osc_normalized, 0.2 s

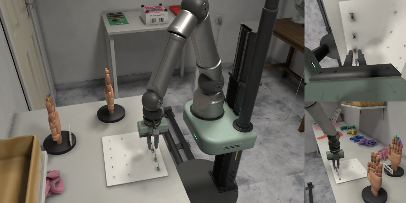R 358 186 41, -1 0 -100, 100 -3 -1, 16. Camera 561 989 841, -20 -79 -58, -97 24 0

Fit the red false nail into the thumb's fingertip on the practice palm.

[-0.002, 0.002, 0.000, 0.000, 0.000, 0.000, 1.00]
